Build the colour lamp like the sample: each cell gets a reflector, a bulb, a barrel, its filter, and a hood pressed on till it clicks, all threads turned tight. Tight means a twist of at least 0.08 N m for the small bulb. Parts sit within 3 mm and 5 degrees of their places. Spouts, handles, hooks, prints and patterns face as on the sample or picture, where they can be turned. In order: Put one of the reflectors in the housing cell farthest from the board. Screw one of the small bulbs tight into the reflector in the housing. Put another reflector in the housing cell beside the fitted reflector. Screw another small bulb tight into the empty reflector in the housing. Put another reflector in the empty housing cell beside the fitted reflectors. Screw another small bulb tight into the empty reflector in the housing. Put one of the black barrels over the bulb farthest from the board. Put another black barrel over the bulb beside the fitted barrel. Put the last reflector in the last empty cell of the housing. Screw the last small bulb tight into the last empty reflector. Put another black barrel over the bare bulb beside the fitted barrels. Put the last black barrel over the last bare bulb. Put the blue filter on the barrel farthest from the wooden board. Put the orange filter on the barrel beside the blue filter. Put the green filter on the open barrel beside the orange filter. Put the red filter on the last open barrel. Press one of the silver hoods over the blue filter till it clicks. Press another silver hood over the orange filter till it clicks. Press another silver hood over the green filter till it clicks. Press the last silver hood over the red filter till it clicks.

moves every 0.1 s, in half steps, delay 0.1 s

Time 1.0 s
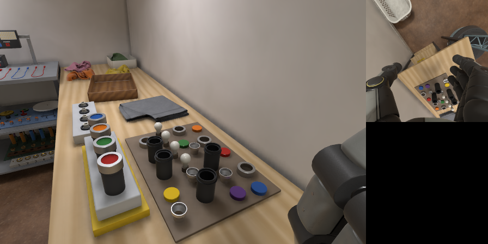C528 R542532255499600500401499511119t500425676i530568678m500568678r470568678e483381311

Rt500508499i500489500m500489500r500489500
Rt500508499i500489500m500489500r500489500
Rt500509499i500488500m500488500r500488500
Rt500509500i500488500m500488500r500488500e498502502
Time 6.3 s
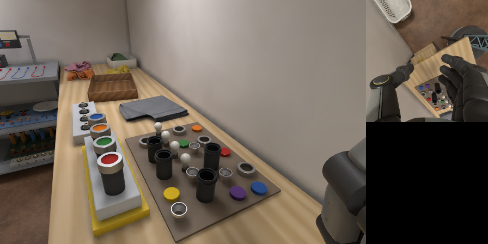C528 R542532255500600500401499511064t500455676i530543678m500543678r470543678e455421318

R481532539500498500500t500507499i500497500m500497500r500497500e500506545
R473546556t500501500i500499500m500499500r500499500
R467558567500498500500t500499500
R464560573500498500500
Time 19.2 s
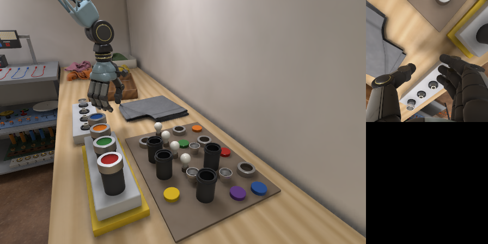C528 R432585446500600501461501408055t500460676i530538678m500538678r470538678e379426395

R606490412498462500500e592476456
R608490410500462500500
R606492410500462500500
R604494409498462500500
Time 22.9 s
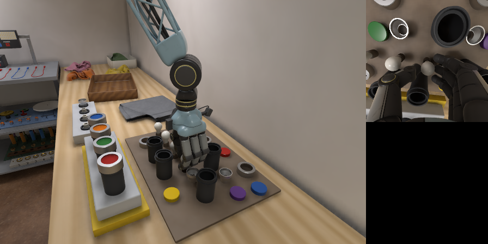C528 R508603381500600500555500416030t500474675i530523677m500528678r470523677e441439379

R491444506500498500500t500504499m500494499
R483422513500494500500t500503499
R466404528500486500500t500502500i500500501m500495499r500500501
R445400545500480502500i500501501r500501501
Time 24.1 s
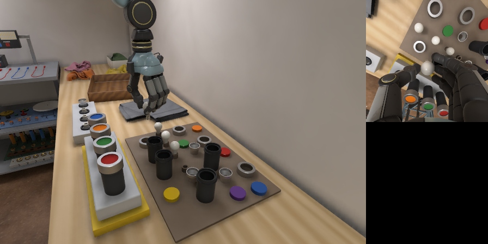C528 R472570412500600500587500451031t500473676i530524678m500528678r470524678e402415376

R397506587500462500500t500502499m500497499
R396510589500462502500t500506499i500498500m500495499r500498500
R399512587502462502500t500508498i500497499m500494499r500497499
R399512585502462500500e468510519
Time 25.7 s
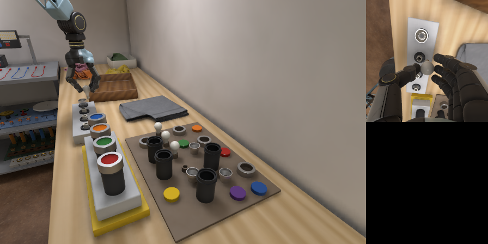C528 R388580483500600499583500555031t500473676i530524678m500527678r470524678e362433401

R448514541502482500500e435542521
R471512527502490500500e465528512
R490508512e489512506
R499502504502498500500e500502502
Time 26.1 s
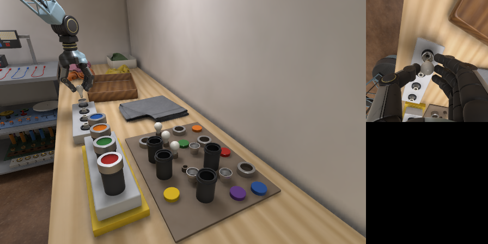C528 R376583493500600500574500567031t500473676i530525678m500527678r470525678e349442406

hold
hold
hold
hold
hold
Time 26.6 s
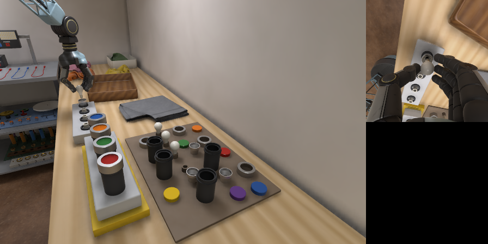C528 R375583494500600500574500568031t500473676i530525678m500527678r470525678e349442406

R500506498
R500514498
R500522498
R500524498
R500522498
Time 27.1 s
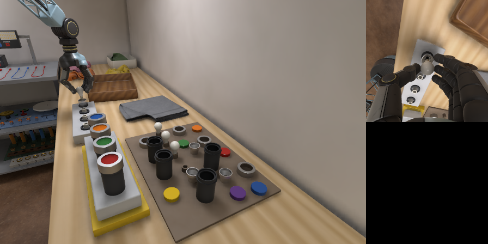C528 R375586493500600500574500568031t500473676i530525678m500527678r470525678e349444407

R500518500
R500514500
R500512500
R500510500
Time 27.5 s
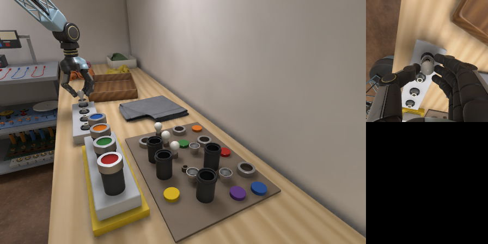C528 R376590493500600500574500568031t500473676i530525678m500527678r470525678e349446409

R500508500
hold
hold
hold
R498502500500516500500t500503498i500499499m500495499r500499499
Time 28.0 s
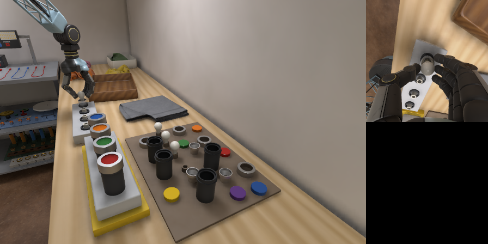C528 R376592493500600500574500568031t500473676i530525678m500528678r470525678e349447409

R498500500500536500500t500506498i500497499m500494499r500497499
R496500499500562502500t500508497i500497499m500493498r500497499
R498500500500584502500t500507498m500492498
R500500500500596500500
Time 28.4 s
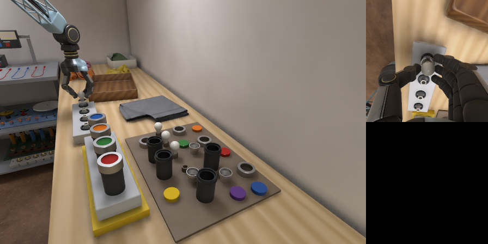C528 R375592493500600500588500548030t500474675i530523677m500528678r470523677e346448409

R500500500500600500500i500499500r500499500
R500500500500600500500
R502500498500600500500
R502500498500598500500
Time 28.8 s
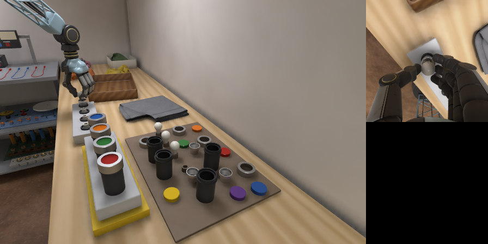C528 R375592494500600500598500480029t500475675i530521677m500528678r470521677e336453409

R502498498500596500500
R502500498500596500500
R502500498500596500500e455536500
R503498496500596500500
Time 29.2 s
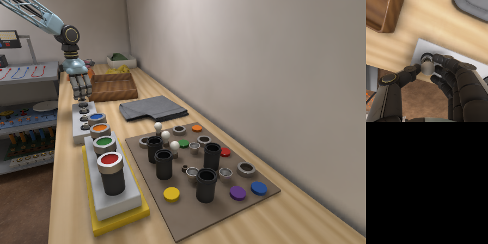C528 R375592494500600500563500422029t500474675i530521677m500527678r470521677e328458409

R503500496498594500500
R505500497498592500500
R505500497500592500500t500508498
R503500494500592500500
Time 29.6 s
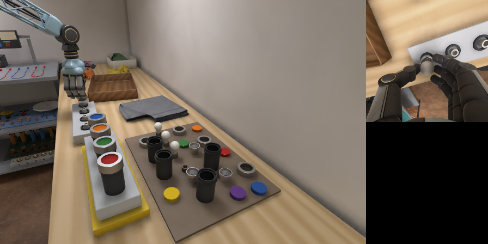C528 R375592494500600500500500400029t500473676i530521677m500526678r470521677e320465409

R503500494500592500500
R503500494498590502500m500495499
R503500492498590502500
R503500492500592500500
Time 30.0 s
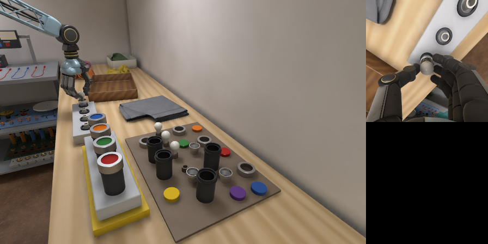C528 R375592494500600500439500421029t500472676i530521677m500525678r470521677e315471409

R501500492500592500500
R501500494500588500500
R501500494498586502500
R499500494498588502500t500508497m500495498
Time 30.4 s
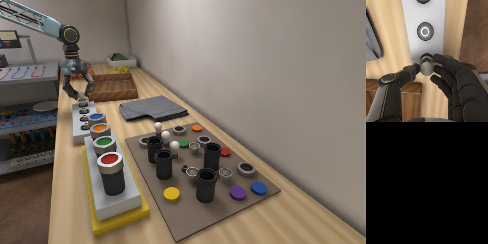C528 R376592494500600501404500473029t500472676i530521677m500525678r470521677e311476409

R499500494500588502500
R499500496500588500500t500507498m500495498
R499500496500588500500t500507498
R499500496500588500500t500508498m500493498
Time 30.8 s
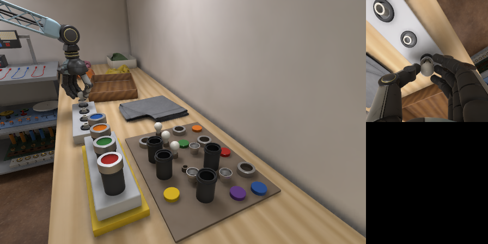C528 R376592493500600500406500535030t500473676i530521677m500527678r470521677e308481409

R499500496500588500500
R498500498500588502500i500499500r500499500
R498500498500586502500t500506498m500491498
R498500498500586502500
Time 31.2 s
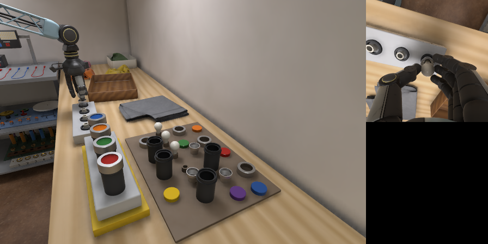C528 R376592493500600500445500584029t500474676i530521677m500527678r470521677e306485409

R498500498500588500500t500505498i500501500m500493498r500501500
R498500498500588500500t500504499e490526500
R498500498500588500500t500503499
R500500498500580502500t500504499m500491498
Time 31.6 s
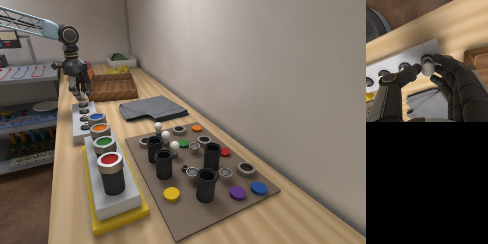C528 R375592493500600500504500600030t500475676i530521677m500528679r470521677e303489408

R500498498500554502500m500490498
R502500498498530500500t500505499i500499500r500499500
R503500496498518500500
R503500496500516500500t500504499m500492498
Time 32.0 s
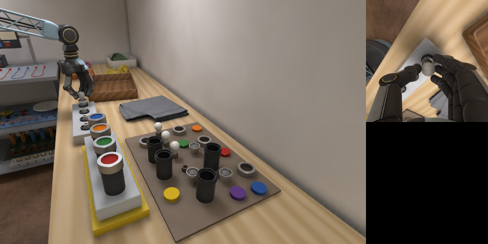C528 R375592493500600500545500590030t500475676i530521677m500529679r470521677e303492408

R503500496500516500500t500502499i500501500r500501500
R503500496500518500500t500501500m500493498
R503500496500518500500i500502501r500502501
R503500496500516500500e496516501
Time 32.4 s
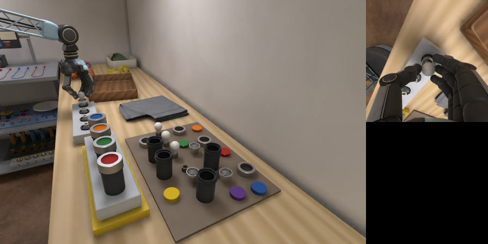C528 R375592493500600500555500583030t500475676i530521677m500529679r470521677e302493408

R505502497498514500500t500501499e490540500
R505502497498510500500i500501500m500493498r500501500e480582498
R503502496t500500499e478598496
R501500496t500501500m500493498e488564498
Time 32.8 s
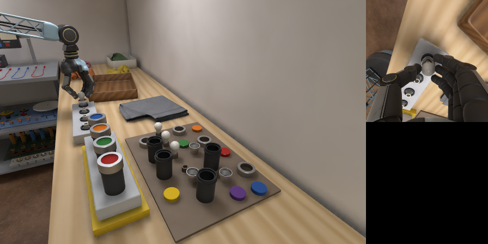C528 R375592493500600500564500577031t500475676i530523678m500529679r470523678e300501408

R500500498t500504499i500498499m500490497r500498499e498520500
Rt500506499i500497499m500489497r500497499e500504500
hold
Rm500489497
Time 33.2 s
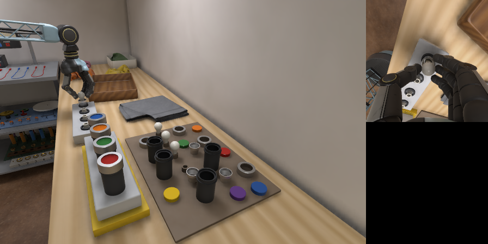C528 R375592493500600500564500577030t500476675i530522677m500529679r470522677e298509408

Rt500503499m500491498
Rt500502499i500501500m500493498r500501500
R503500496t500501500i500501500m500498500r500501500
R505500497t500499500m500500499
R504500499502498500500m500500499
Rt500499500i500501500m500500499r500501500
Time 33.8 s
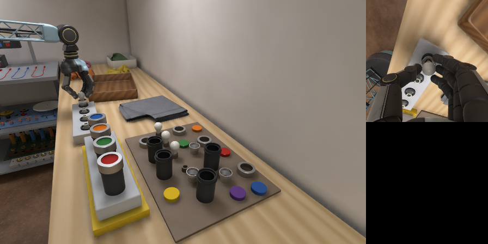C528 R375592493500600500564500577031t500476676i530521677m500531679r470521677e298509408

R502500498500496500500t500499500i500502500m500501500r500502500
R500500498500490500500t500497500i500504500m500503500r500504500
R500500500500478500500t500493500i500507500m500505500r500507500
R500500500500466500500i500506501m500503500r500506501
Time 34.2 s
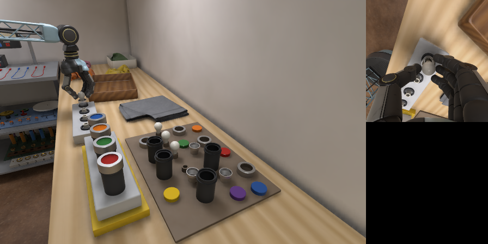C528 R375592493500600500561500579034t500474676i530523677m500532678r470523677e298509408

R502500500500444500500i500505501m500500499r500505501
R502500500500424500500m500498500
R500498498500414500500m500497500e500498500
R498498500500414500500m500497500
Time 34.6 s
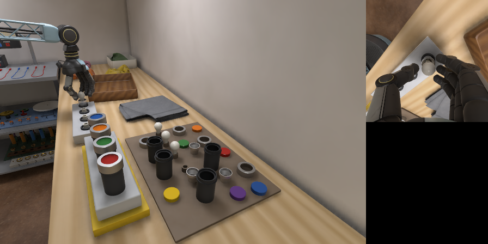C528 R376592493500600500528500596042t500468676i530529678m500534678r470529678e299508408

R498500500500414500500
R500500500500414500500e498496498
R502500500500414498500
R500500500500414498500
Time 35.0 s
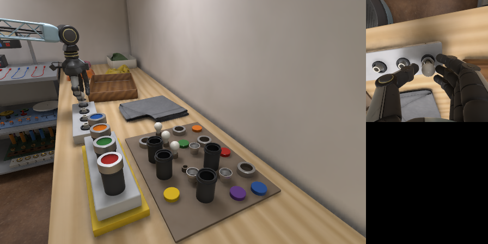C528 R375592493499600500467500594040t500468676i530530678m500531678r470530678e299507408

R500498500500412500500e504494503
R502500498500412500500
R502500500500414500500
R500500500500414500500e498496498
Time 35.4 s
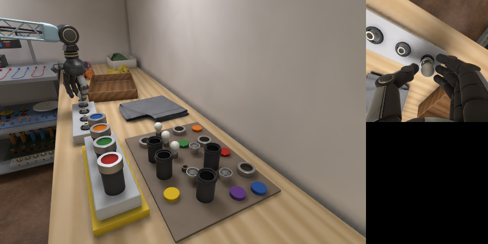C528 R376592493500600500418499557040t500468676i530530678m500531678r470530678e299506408

R500498500500414498500
R500500500500414498500
R500500500500414500500
R500500500500414500500e504494503
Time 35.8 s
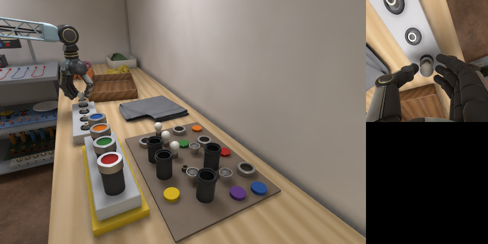C528 R376592493500600501400500499040t500468676i530530678m500531678r470530678e299505408

R500500500500412500500
R500498500500412500500
R500498500500414500500e502494500
R500500500500414498500
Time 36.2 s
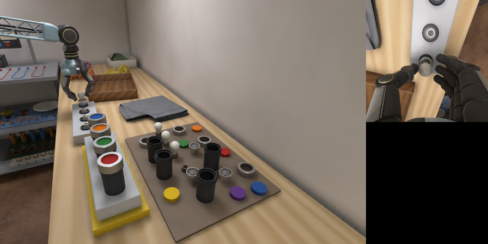C528 R375592493499600500419500441040t500467676i530530678m500531678r470530678e300502408

R498502498500414498500
R500498500500414500500
R502498498500414500500e502490500
R500500500500412500500
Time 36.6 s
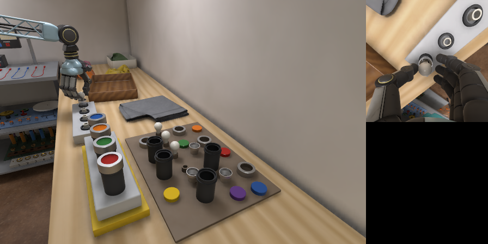C528 R376592493500600500468500405041t500467676i530530678m500531678r470530678e300501408

R498500500500412500500
R500500500500414500500e502494500
R502500498500414500500
R500500498500414500500
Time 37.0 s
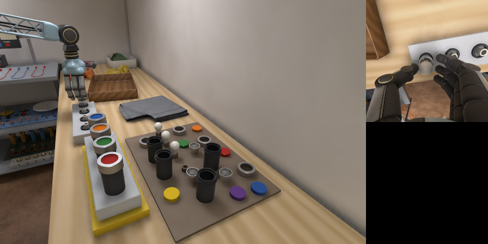C528 R376592493500600500530500405041t500467676i530530678m500531678r470530678e301499408

R500498500500414500500
R500498500500414500500e500490498
R500500500500414498500
R500500500500414500500
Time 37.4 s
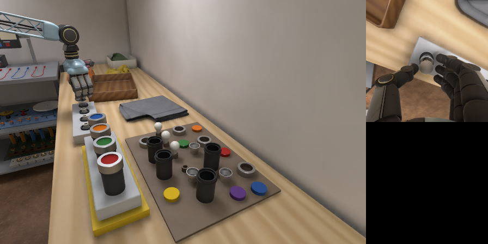C528 R375592493500600500580500440041t500467676i530530678m500531678r470530678e301496408

R502498500500414500500e506484501
R502500500500414500500
R500500500500412500500e502488498
R500498500500414500500
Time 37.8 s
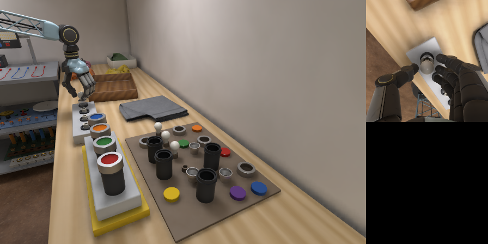C528 R376592493500600500600500497041t500467676i530530678m500531678r470530678e302494408

R500500498500432500500
R500500500500460500500
R500500500500480500500
R500498500500488500500
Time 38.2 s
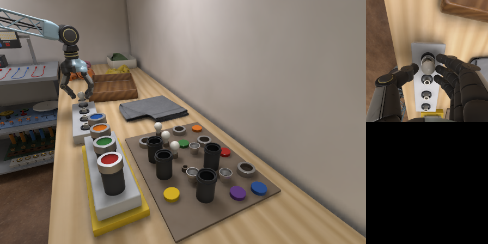C528 R375592493500600500590500543041t500467676i530530678m500531678r470530678e303491408

R500500500500490500500
R500500500500490500500
R500500500500488500500e498504500
R500498500500488500500
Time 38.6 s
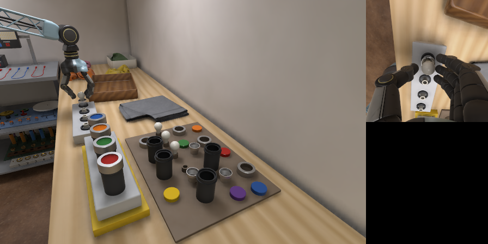C528 R375592493500600500586500551041t500467676i530530678m500531678r470530678e303490408

R500500498500488500500
R505502497500488500500e512476502
R509506496500490500500e537432507
R504500499500490500500e560394505
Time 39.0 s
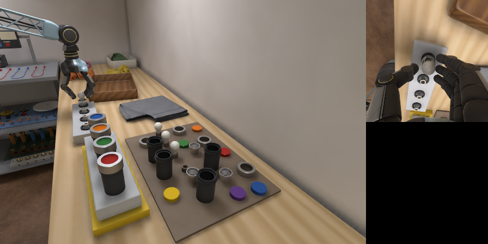C528 R376592493500600500581500558041t500467676i530530678m500531678r470530678e304489409

R498494502500488500500e567392502
R493492503500486500500e557418500
R495496503500486500500e545442500
R500500500500488500500e543454500
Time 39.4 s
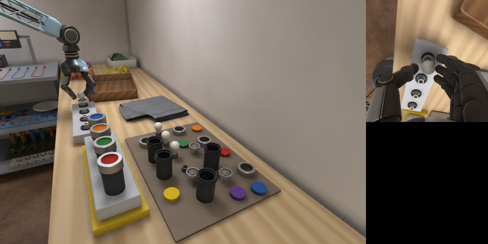C528 R376592493500600500576500565040t500467676i530530678m500531678r470530678e316470409

R502500498500488500500e545456500
R500498500500488500500e545458500
R500498500500486500500e555454500
R500500500500476500500e581442501
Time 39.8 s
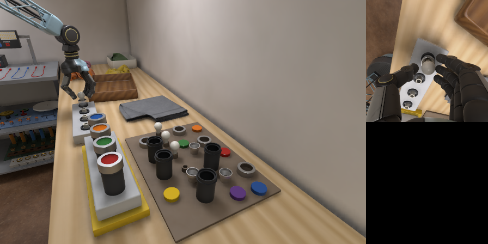C528 R376592493500600500570500572040t500467676i530530678m500531678r470530678e325460409

R502498500500468500500e604436501
R502496502502464500500e610442500
R500498500502464500500e606454499
R498498500500464500500e598466500
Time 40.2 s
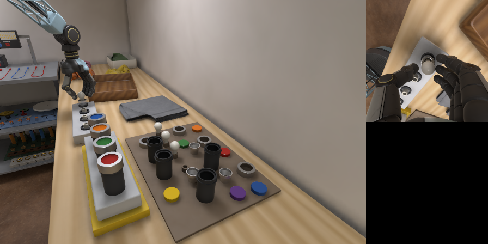C528 R376592493500600500554500584040t500467676i530530678m500531678r470530678e344449410

R498496502500468500500e577478500
R498498502500482500500
R498500500500494500500
hold
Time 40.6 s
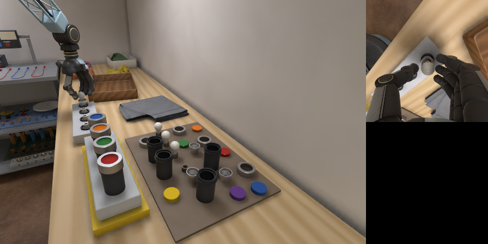C528 R375592493501600501535499594040t500467676i530530678m500531678r470530678e359444409

hold
hold
hold
Rt500504500i500496500m500496500r500496500
R502500498t500505500i500495500m500495500r500495500
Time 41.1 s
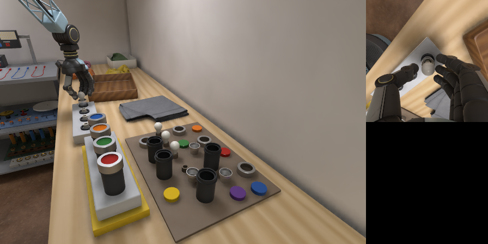C528 R375592493501600500534499594040t500467676i530530678m500531678r470530678e359444409

R502500498500504502500m500495500
R502500498500508502500t500505500i500496500m500501500r500496500
R500500498500520500500t500501500i500500499m500498500r500500499
R500500498500536500500t500503499i500499500m500497499r500499500
